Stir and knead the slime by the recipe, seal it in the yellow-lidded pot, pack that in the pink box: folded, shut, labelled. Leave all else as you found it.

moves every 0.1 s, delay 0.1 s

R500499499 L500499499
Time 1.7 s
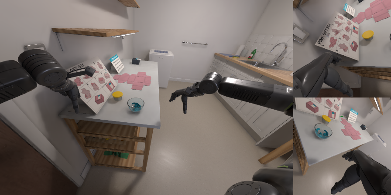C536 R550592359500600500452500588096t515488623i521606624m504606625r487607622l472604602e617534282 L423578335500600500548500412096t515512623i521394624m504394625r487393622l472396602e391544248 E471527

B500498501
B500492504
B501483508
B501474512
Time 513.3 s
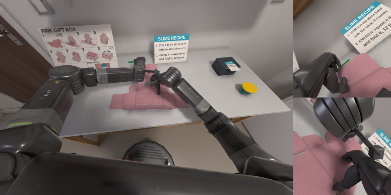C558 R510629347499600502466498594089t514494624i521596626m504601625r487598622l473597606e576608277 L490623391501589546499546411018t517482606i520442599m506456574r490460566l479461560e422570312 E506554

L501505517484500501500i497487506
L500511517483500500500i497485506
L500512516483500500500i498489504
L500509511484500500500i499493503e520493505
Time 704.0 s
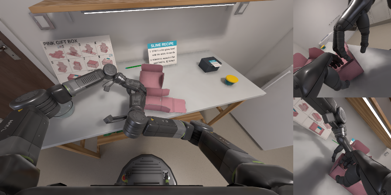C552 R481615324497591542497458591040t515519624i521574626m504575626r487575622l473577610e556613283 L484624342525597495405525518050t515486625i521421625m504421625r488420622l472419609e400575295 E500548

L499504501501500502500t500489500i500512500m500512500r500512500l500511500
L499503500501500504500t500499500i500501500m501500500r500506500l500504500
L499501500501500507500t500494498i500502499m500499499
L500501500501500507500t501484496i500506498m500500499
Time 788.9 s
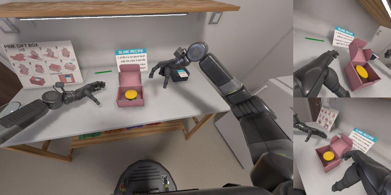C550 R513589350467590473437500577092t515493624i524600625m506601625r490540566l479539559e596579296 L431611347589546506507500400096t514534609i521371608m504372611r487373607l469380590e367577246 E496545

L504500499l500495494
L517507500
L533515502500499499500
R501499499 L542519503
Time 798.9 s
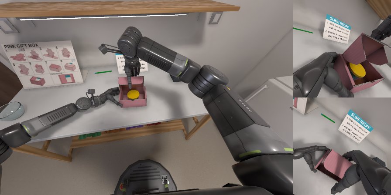C550 R476589349497596472490527596096t515488623i522606624m504607625r487607622l472605602e551559312 L458624351589545508508501400096t515518620i521388619m504392625r488392621l472395602e375584260 E496545

hold
hold
hold
hold
hold
hold
Rm499500501
hold
hold
Rm500499500
hold
hold
hold
Rm501499500
hold
hold
hold
hold
Rm500498500
hold
hold
Rm500499500
hold
hold
Lm499509501
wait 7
Rm499500500
hold
hold
hold
Rm500499500
hold
Rm501499500
R501499498500500499500t500509501i499492501r500495500l500497502
R501500495500501496500t500514501i499486501r500490500l500493504
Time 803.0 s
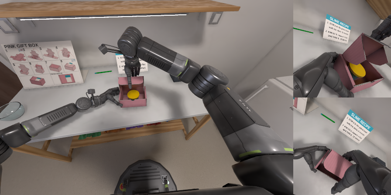C550 R476589349497596472490527596096t515488623i522606624m504606625r487607622l472605602e551559312 L458624351589545508508501400096t516518620i521388619m504392625r488392621l472395602e375584260 E496545

R501501493500501495500t500515501i500491502r500488500l500491505e496491500
R500502493t500512500i500502500r500488500l500491504e498489501
R501502495t500512500r500488500l501490504e503495500
R502503495t500513500r500488500l501491502e502500500
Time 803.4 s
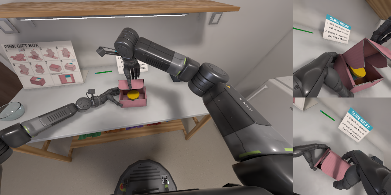C550 R476590347502596472492528596083t515504624i521598626m504606625r487594622l472596607e551556313 L458625351589545508508501400096t516518620i521388619m504392625r488392621l472395602e375584260 E496545

R502503496t500514500r500502500l500490501
R501503496t500503500i500498500m500498500r500509500l500499500
R501503496t500505499i500494501m500496500r500509500l499511497
R501503496t500503499i500493501m500496500l500511497
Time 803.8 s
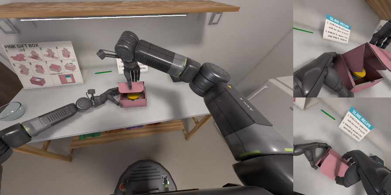C550 R476592345502596472492528596070t515518624i521601625m504605625r487592622l472585609e551557313 L458625351589545508508501400096t516518620i521388619m504392625r488392621l472395602e375584260 E496545

R502503497i500495501r500499500
R501502499t500503500i500496501m500498501l500501500
R501501500t500503500i500497500m500498500
R501501501r500499500l500499501
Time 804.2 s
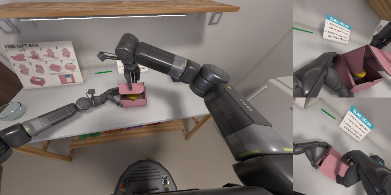C550 R476594345502596472492528596062t515521624i521595626m504601626r487595622l472596606e552558313 L458625351589545508508501400096t516518620i521388619m504392625r488392621l472395602e375584260 E496545

R501501501i500498500m500498500
R501501501t500502500i500497500m500498500l500498501
R501501501r500499500
R501501502
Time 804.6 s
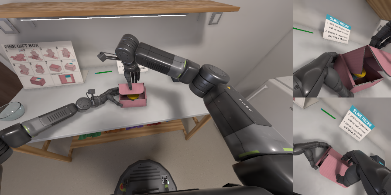C550 R476594346502596472492528596057t515524624i521592626m504599625r487594622l472594607e552558313 L458625351589545508508501400096t516518620i521388619m504392625r488392621l472395602e375584260 E496545

R501501501502500500500t500502500i500498500m500498500l500499501
R501502499508500500500r500499500
R501503498513500501500l500499500
R501504498514500502500t500502500i500498500m500498500l500499501
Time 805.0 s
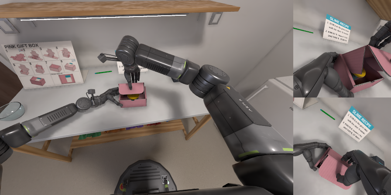C550 R476595346502597477492523597053t515525624i521590626m504597625r487593622l472593608e552559313 L458625351589545508508501400096t516518620i521388619m504392625r488392621l472395602e375584260 E496545

R501504498514500502500r500499500
R501504499514500501500
R501503499514500501500t500502500i500499500m500499500r500499500l501498501
R501503499514500501500i500498500m500499500r500499500
